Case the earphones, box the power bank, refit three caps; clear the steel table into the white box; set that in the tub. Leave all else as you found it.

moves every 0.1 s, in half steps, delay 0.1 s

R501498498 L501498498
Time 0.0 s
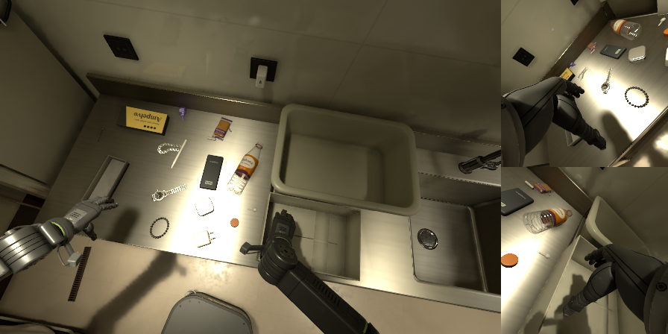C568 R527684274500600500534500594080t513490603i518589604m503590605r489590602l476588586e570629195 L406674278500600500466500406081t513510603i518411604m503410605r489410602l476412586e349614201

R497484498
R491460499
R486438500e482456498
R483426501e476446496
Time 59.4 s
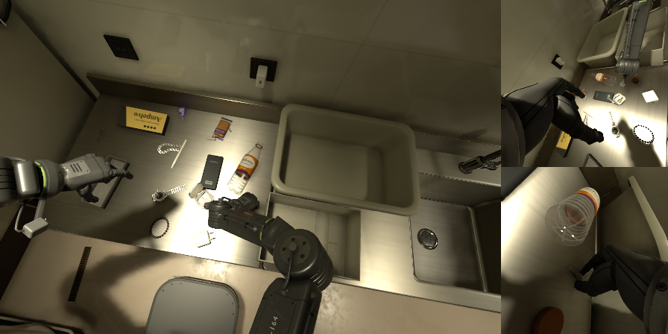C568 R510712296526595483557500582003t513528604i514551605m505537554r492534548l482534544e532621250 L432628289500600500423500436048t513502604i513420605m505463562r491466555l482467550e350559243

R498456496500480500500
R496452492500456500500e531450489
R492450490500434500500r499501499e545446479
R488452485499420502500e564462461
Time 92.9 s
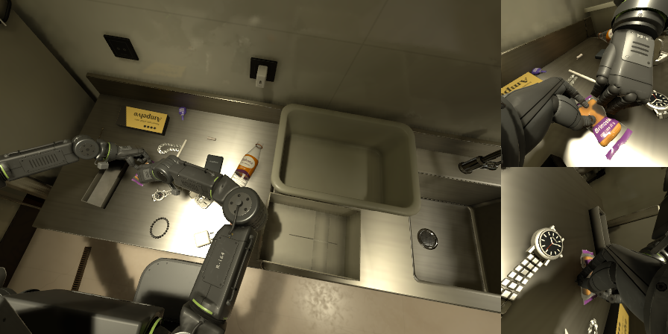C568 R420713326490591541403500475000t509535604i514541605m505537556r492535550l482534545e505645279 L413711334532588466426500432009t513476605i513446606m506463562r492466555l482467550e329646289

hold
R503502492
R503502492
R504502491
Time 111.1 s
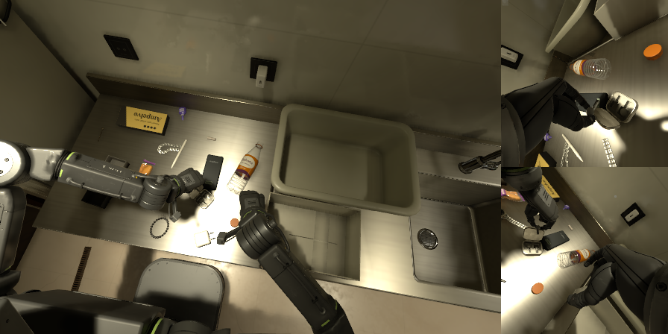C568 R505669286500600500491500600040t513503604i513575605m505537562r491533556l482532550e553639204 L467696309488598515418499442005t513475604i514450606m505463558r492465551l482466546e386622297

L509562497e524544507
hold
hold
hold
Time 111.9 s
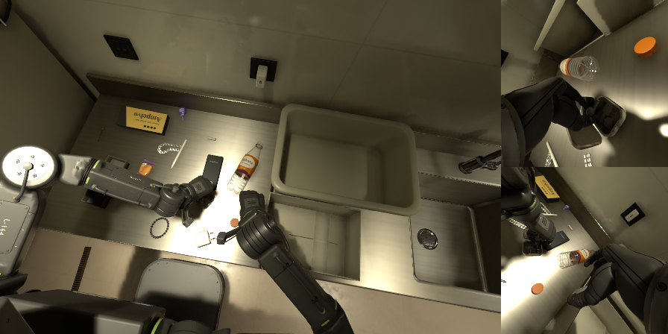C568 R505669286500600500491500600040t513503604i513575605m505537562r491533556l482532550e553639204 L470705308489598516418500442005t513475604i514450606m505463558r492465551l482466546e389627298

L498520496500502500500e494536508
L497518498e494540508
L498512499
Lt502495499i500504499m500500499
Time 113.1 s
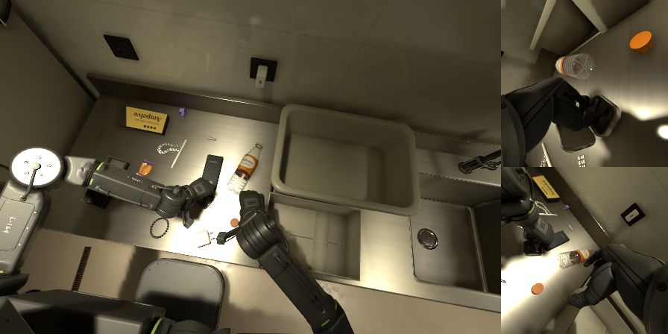C568 R505669286500600500491500600040t513503604i513575605m505537562r491533556l482532550e553639204 L470709308489598516418500443007t514476604i513449606m505463557r492465551l482466546e387633300

Lt500503500i499497500
Lt499502500i499495500m500500502r500500502l500500501
Lt499500500m500501503
Lm500500502
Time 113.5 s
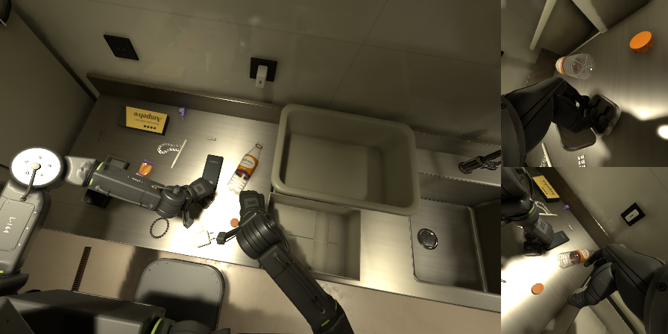C568 R505669286500600500491500600040t513503604i513575605m505537562r491533556l482532550e553639204 L470709308489598516418500443011t513478604i513445606m505464559r492465553l482466547e387633300

Li500498500m500500502l500500501
Lr500501501
hold
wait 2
R498494499 L498492499
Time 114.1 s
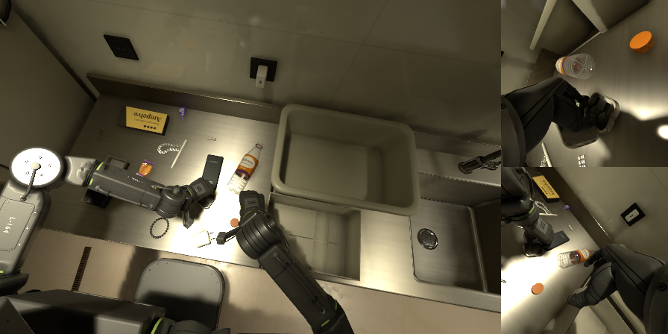C568 R505669286500600500491500600040t513503604i513575605m505537562r491533556l482532550e553639204 L470709308489598516418500443011t513477604i513444605m505464561r492466554l481466548e387633300

R498482499e500482500 L498480499e500482500
R497462498e500464500 L497462498l501501501e500464500
R497444498e499448502 L497446498i500501500m500500501r500500501e500448500
R497436498e501442503 L497436498e498442499
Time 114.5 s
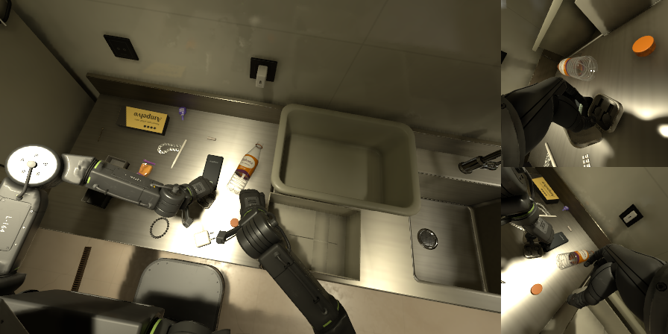C568 R505664286500600500491500600040t513503604i513575605m505537562r491533556l482532550e553635204 L470704308489598516418500443011t513477604i513443606m505464561r492466554l482467549e387629300

R497438498e501444503 L498438499r500500501l500500501e500444500
R498440499e499444502 L498440499m500500501e500444500
R498444499e500446500 L498446499e502448501
R498454499e501448498 L497456498e504454501
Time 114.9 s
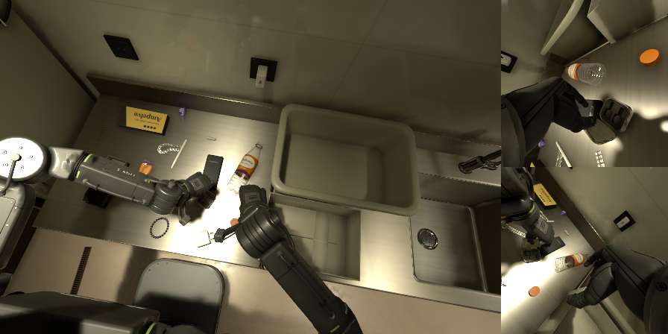C568 R505654286500600500491500600040t513503604i513575605m505537562r491533556l482532550e553626204 L470694308489598516418500443011t513477604i513444606m505464562r492466555l482467550e387619300

hold
hold
L498496499
hold
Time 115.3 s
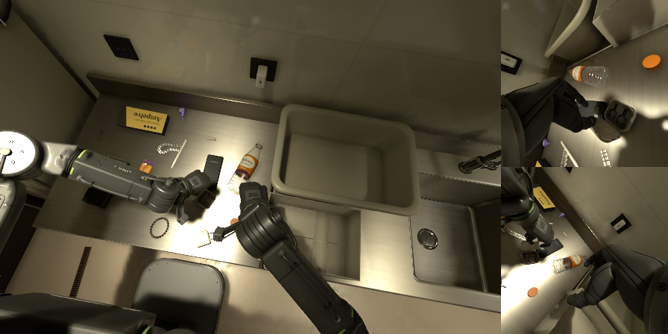C568 R505651286500600499491500600040t513503604i513575605m505537562r491533556l482532550e553621204 L470691308489598516418500443011t513477604i513444606m505464562r492466555l482467550e387616300

L498496499
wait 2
R500524507504510512500t500497500i500503500 L498476499498498499500
R505554518509522525500t500492500i500508500 L494460501496496495500
R505592529515536543500t500492500 L482462505486490486500
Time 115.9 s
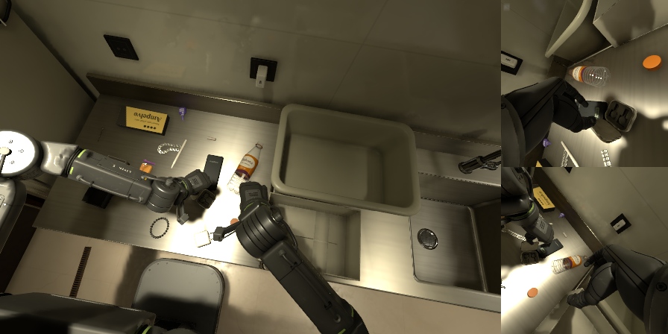C568 R505653287497600501494499600042t513502604i513577605m505537562r491533556l482532550e553623203 L470690308489598515418500443011t513477604i513444606m505464562r492466555l482467550e386614300

R501618534518546555500 L468478512472482474500
R487636530521552562500 L452502521459472463500
R471646522522554565500 L445522526452468456500e390558511
R449644505522552565500 L446532524452468456500
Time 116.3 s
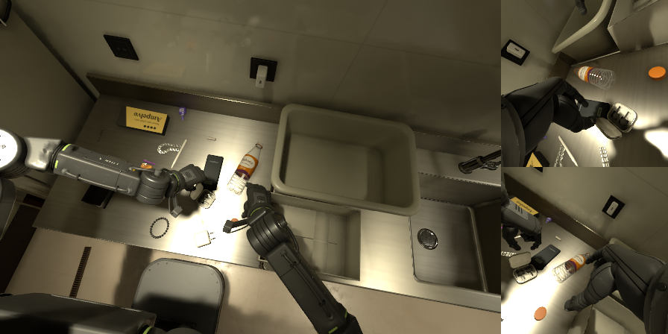C568 R505672293470594514521492598052t513495604i513583605m505537562r491533556l482532550e552629199 L466687310503600499425502434011t513477604i513444606m505464562r492466555l482467550e373619302

R432640491520550564500 L451534520457470460500
R411636479520546564500 L465526513469478470500
R397630475521544562500e492568605
R400610481520534554500e482604592
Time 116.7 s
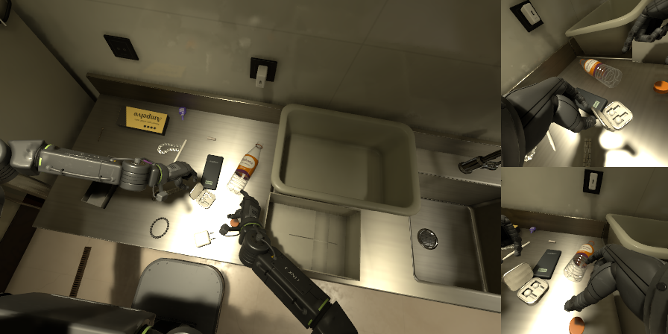C568 R495694294449578536550494586052t513495604i513583605m505537562r491533556l482532550e553630213 L459692312525595480436500423011t513477604i513444606m505464562r492466555l482467550e361627301

R414594489516528544500e476620566
R439574491e477600542
hold
R486516496503506507500
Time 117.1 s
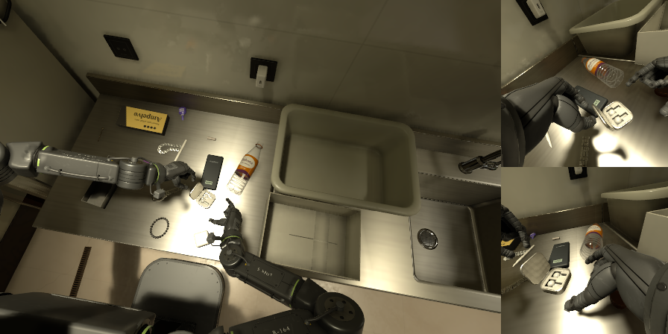C568 R482708293439563549562499579052t513495604i513583605m505537562r491533556l482532550e550645221 L459692313527594479437500422011t513477604i513444606m505464562r492466555l482467550e360628301

hold
hold
hold
R490504522498488499500e496506509
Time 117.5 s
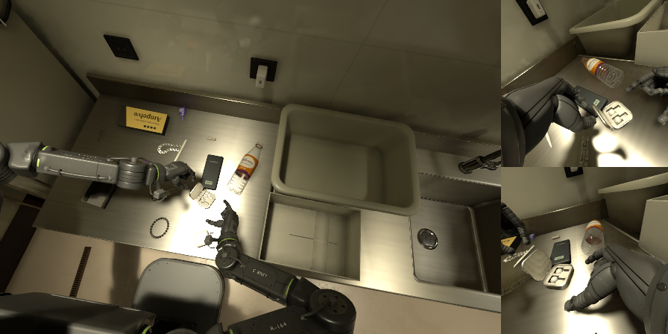C568 R481709293439561550563500577052t513495604i513583605m505537562r491533556l482532550e549646221 L459692312527594479437500422011t513477604i513444606m505464562r492466555l482467550e360628301

R481510543498480499500e491518518
R471522551498480499500e486530529
R464526543500486500500e482538531
R471522526e483532525
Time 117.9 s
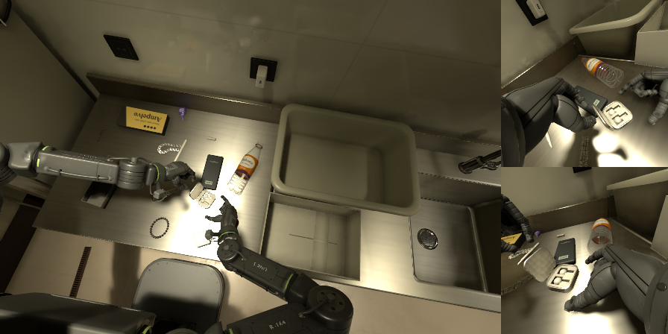C568 R478711298435562544556500583052t513495604i513583605m505537562r491533556l482532550e547650225 L459692313527594479437500422011t513477604i513444606m505464562r492466555l482467550e360628301

Re489520512
hold
R496502499
Rl500501501
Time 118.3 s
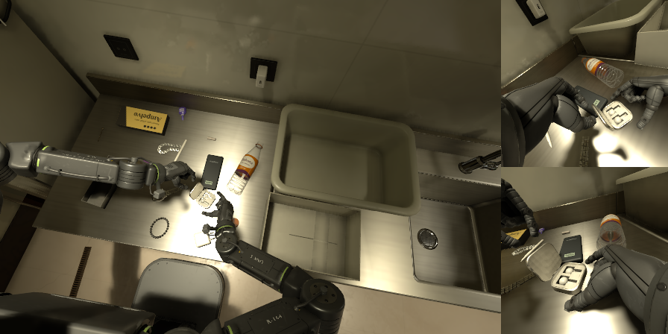C568 R476713301434562543555500584052t513495604i513583605m505537562r491533556l482532550e546652226 L459692312527594479437500422011t513477604i513444606m505464562r492466555l482467550e360628301

hold
Rt500504500i500497500
Rt500506500i500495500
hold
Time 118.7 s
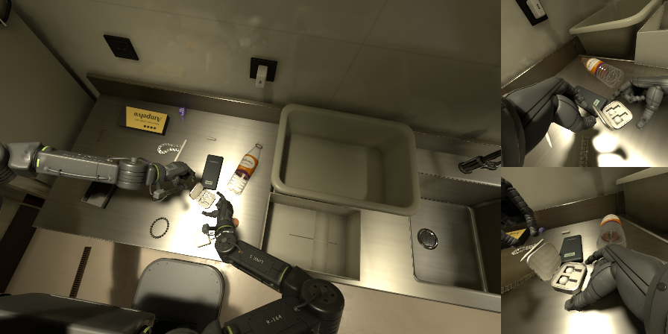C568 R476713301435562543555500584047t513498604i513580606m505537562r491533556l482533550e546652226 L459692312527594479437500422011t513477604i513444606m505464562r492466555l482467550e360628301

Rt500505500i500496500
Rt500506500i500495500
hold
Rt500505500i500496500
Ri500496500
Rt501516499i501484499m500500498r500500498l500500499
Rt502527497i502473497m500500497l500500498
Rt502531495i503469495r500500497
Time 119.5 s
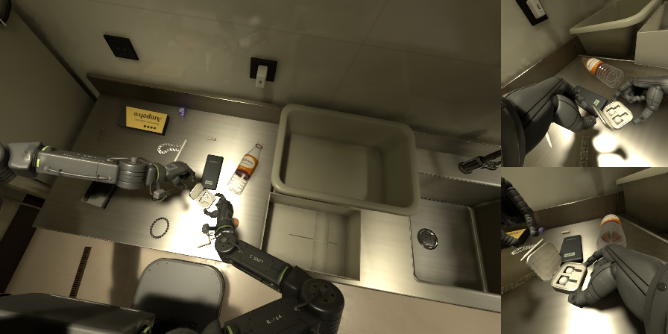C568 R476713301435562543555500584036t513506604i513573605m505537561r492533555l482533549e546652226 L459692312527594479437500422011t513477604i513444606m505464562r492466555l482467550e360628301

Rt502532494i503468494m500500497l500500498
Ri502469494r500500497l500500498
Rm500500497
Rr500500498l500501498
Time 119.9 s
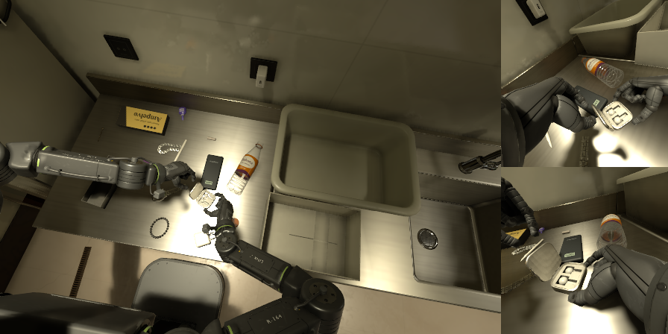C568 R476713301434562543554500584036t513507605i513573605m505537558r492533552l482533546e546652226 L459692312527594479437500422011t513477604i513444606m505464562r492466555l482467550e360628301

Rm500500497r500500498
hold
Rm500500498r500500498l500500498 L496502499500498500500
L484514506500490500500
Rm500501498r500501498l500501498 L471532512500480500500
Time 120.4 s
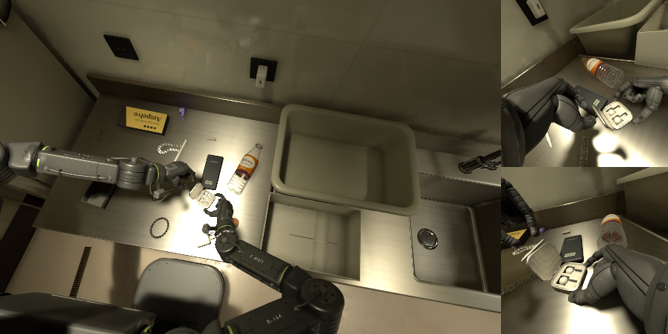C568 R476713301434562543554500584035t513507605i512573605m505537554r492533549l482534544e546652226 L459692313527594479438500422011t513477604i513444606m505464562r492466555l482467550e360628301

L475552509500480500500
L490562501
L512546489
L530522477
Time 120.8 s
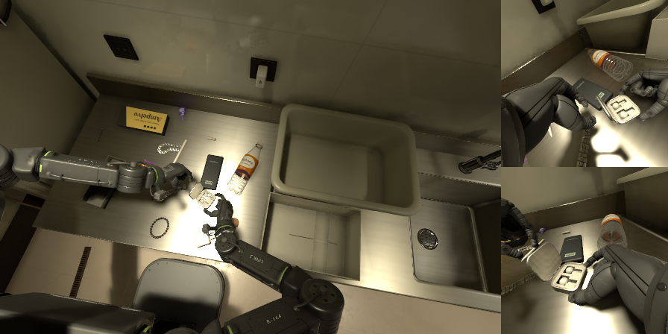C568 R476713301434562543554500584036t513507605i512573605m505538553r492534548l482535543e546652226 L456700314529594481445500416011t513477604i513444606m505464562r492466555l482467550e359636300

L540500472500500500500e540506505
L544492467
L547494466
L547502466
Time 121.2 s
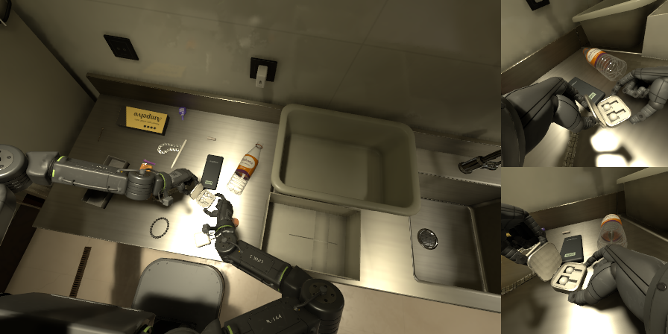C568 R476713301434562543554500584036t513507605i512573605m505538553r492534548l482535543e546652226 L462701310529594481445500416011t513477604i513444606m505464562r492466555l482467550e365637301

L542510470
L537518474
L528520480
L520522484
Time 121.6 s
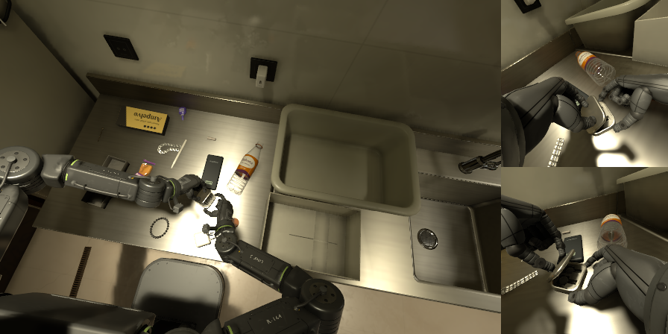C568 R476713301434562543554500584036t513507605i512573605m505538553r492534548l482535543e546652226 L468703306528594481445500416011t513477604i513444606m505464562r492466555l482467550e370640301

L512520489
L508520491
hold
hold
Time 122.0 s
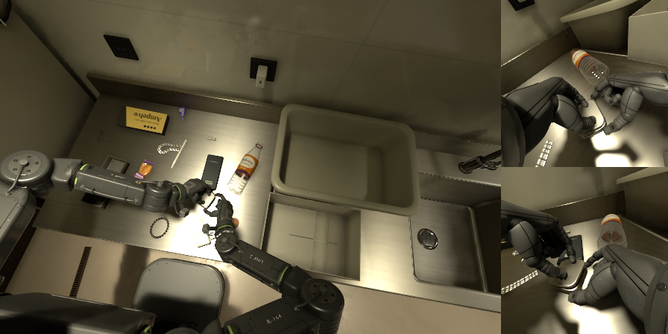C568 R476713301434562543554500584036t513507605i512573605m505538553r492534548l482535543e546652226 L472707303528594481445500416011t513477604i513444606m505464562r492466555l482467550e374644300

hold
hold
Rt500517499i501484499 L497472498502500501500e501474506
Rt499500500i500499500 L491440499502502504500e496450509
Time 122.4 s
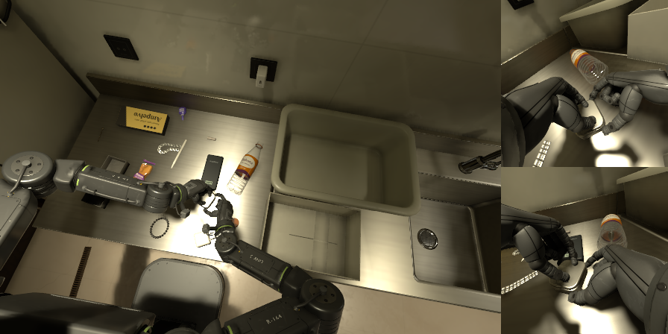C568 R476713301434562543554500584036t513506605i512573605m505538553r492534548l482535543e546652226 L472707303529594481445500416011t513477604i513444606m505464562r492466555l482467550e374644300

Rt500499500i500501500e500508493 L469408503506508506500e475420512
R499500497t500499500i500502500 L441392509509512511500e450404510
Rt500499500i500502500e500506493 L407394513512516515500e420396502
R502494497t500498500i500502500 L381404517513518516500e398400490
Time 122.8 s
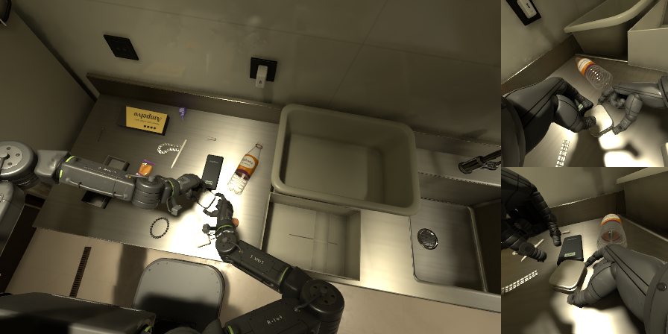C568 R476713301434562543554500584040t513504605i512575605m505538553r492534548l482535543e546653225 L464691305523596484441501419011t513477604i513444606m505464562r492466555l482467550e367630302

R512476489t500493500i500506500m500499504r500500503l500499501 L364420518515520517500e383410478
R525452481499498497500t500494500i500505500m500498506l500498505 L354434521515520517500e370422464
R537430474501490488500t500496500i500503500m500498506l500499504 L348444519514520519500
R539420473498480477500m500500505r500500504l500499502 L345454520514518519500
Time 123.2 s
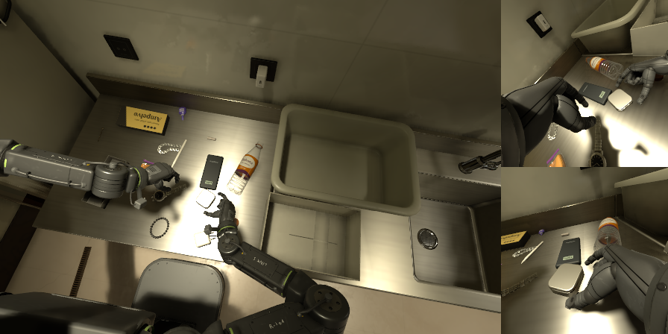C568 R478709299434563542554500584048t513498605i512581605m505536557r492534550l482533545e548650223 L445681308514598490434502425011t513477604i513444606m505464562r492466555l482467550e353619299

R534418477495464463500t500501500m500501504l500500501 L345460520512518518500
R527422484494454451500r500500504l500500501 L350468520513518516500e374472422
R520422492494446443500r500500502 L371476518510516514500
R513424494494442441500m500500501l500500501 L400484513509512511500
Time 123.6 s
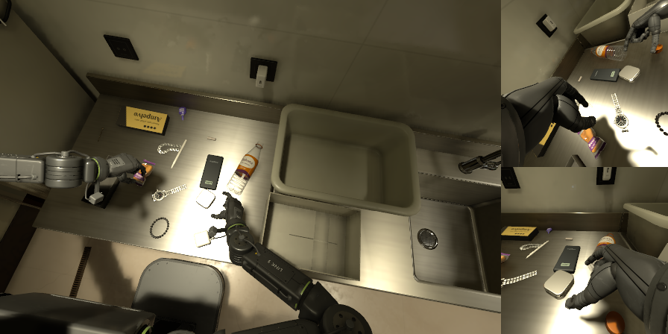C568 R485696296445579526533492594048t513498605i512581605m505537562r492534555l482533547e552636214 L418674312504600497426501433011t513477604i513444606m505464562r492466555l482467550e327612285

R509424497493440438500r500500501l500500501 L438490507
R505424496492438437500l500500501
R502424497492438437500l500500502 L487498501501502503500
R499426497490438438500
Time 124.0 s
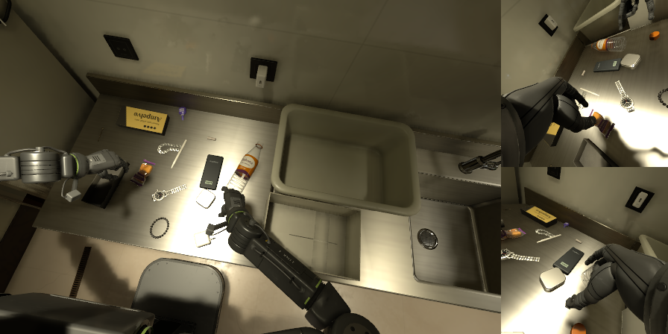C568 R487684295470595509498490599048t513498605i512581605m505537562r492534556l482533549e553629215 L410673313500600500424500435011t513477604i513444606m505464562r492466555l482467550e321611281

R497432498490442443500
R497440498493450450500
R497458498494466465500
R497476498
